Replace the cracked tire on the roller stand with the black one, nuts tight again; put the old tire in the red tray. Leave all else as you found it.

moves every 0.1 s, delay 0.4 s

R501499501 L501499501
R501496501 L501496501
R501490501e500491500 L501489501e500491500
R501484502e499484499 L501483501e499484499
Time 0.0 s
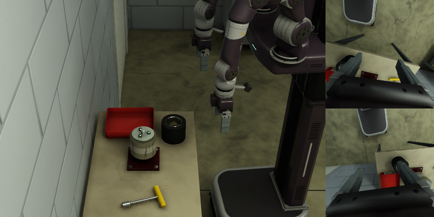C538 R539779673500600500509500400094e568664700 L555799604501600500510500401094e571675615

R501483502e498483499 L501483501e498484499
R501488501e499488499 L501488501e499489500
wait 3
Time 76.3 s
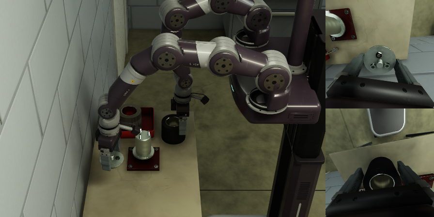C538 R519833640500600500500500400094e510706638 L457807562500600500473500404083e504697561

hold
hold
hold
hold
R501493500
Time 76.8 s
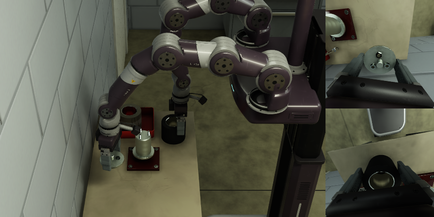C538 R518833640500600500500500400093e510706638 L457807562500600500473500404083e504697561

R501484500
R500468500
R499454498
R494449491
R488451483
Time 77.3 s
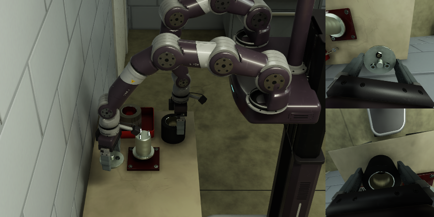C538 R518830640500600500500500400093e511703638 L457807562500600500473500404083e504697561

R483455477
R478457473
R476458472
R475462471
R473479466
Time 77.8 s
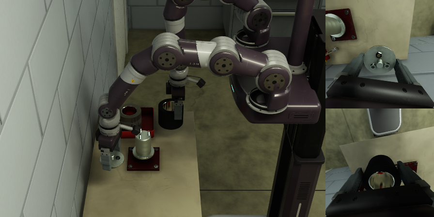C538 R513806634500600500499500400093e518679635 L457807562500600500473500404083e504697561

R471496463
R472502465
R474500469
R482499478
R489498486
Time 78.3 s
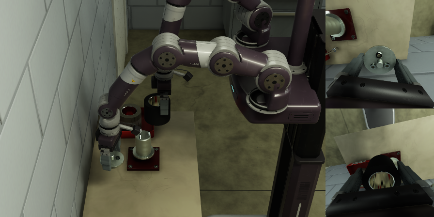C538 R499793617501600501499501400093e523671628 L457807562500600500473500404083e504697561

R495497494
hold
hold
hold
hold
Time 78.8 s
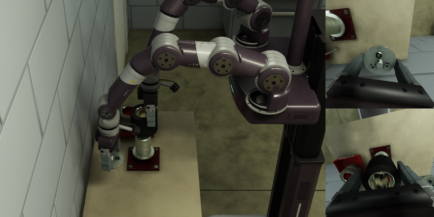C538 R489794606500600500500500400093e522676622 L457807562500600500473500404083e504697561

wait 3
R499501500
R498506499
R499509500
R500510500
R501509501
